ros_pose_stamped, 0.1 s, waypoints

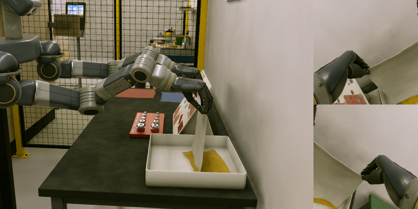R 728 -173 257, 47 3 -88, 88 5 47, 0, tips 13 40 125, 22 49 125, 4 52 126, -13 47 122, -27 49 109. L 727 41 257, 47 -2 -88, -88 2 -47, 0, tips 15 -41 126, 20 -53 126, 3 -47 126, -13 -47 122, -28 -49 109. Base. Camera 617 -1198 554, -4 96 -27, 100 5 2
right_pose: {position: {x: 0.7278, y: -0.1728, z: 0.2568}, orientation: {x: 0.666, y: 0.705, z: 0.176, w: 0.165}}
right_gripper: {position: 0.0000}
right_thumb: {thumb_x: 0.0125, thumb_y: 0.0403, thumb_z: 0.1251}
right_index: {index_x: 0.0223, index_y: 0.0490, index_z: 0.1252}
right_middle: {middle_x: 0.0042, middle_y: 0.0519, middle_z: 0.1263}
right_ring: {ring_x: -0.0125, ring_y: 0.0470, ring_z: 0.1219}
right_little: {little_x: -0.0274, little_y: 0.0489, little_z: 0.1095}
left_pose: {position: {x: 0.7270, y: 0.0413, z: 0.2566}, orientation: {x: -0.676, y: 0.696, z: -0.175, w: 0.168}}
left_gripper: {position: 0.0000}
left_thumb: {thumb_x: 0.0145, thumb_y: -0.0414, thumb_z: 0.1258}
left_index: {index_x: 0.0204, index_y: -0.0528, index_z: 0.1263}
left_middle: {middle_x: 0.0030, middle_y: -0.0473, middle_z: 0.1263}
left_ring: {ring_x: -0.0130, ring_y: -0.0465, ring_z: 0.1219}
left_little: {little_x: -0.0280, little_y: -0.0489, little_z: 0.1094}
base: {forward: 0.0000, left: 0.0000, turn_left: 0.000}

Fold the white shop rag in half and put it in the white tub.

right_pose: {position: {x: 0.7469, y: -0.1730, z: 0.2488}, orientation: {x: 0.667, y: 0.705, z: 0.177, w: 0.165}}
right_thumb: {thumb_x: 0.0164, thumb_y: 0.0575, thumb_z: 0.1191}
right_index: {index_x: 0.0204, index_y: 0.0404, index_z: 0.1216}
right_middle: {middle_x: 0.0048, middle_y: 0.0459, middle_z: 0.1233}
right_ring: {ring_x: -0.0125, ring_y: 0.0469, ring_z: 0.1219}
right_little: {little_x: -0.0275, little_y: 0.0489, little_z: 0.1094}
left_pose: {position: {x: 0.7466, y: 0.0414, z: 0.2483}, orientation: {x: -0.673, y: 0.698, z: -0.176, w: 0.167}}
left_thumb: {thumb_x: 0.0170, thumb_y: -0.0614, thumb_z: 0.1193}
left_index: {index_x: 0.0196, index_y: -0.0389, index_z: 0.1213}
left_middle: {middle_x: 0.0041, middle_y: -0.0421, middle_z: 0.1236}
left_little: {little_x: -0.0279, little_y: -0.0489, little_z: 0.1094}
base: {forward: -0.0004, left: 0.0001, turn_left: 0.000}
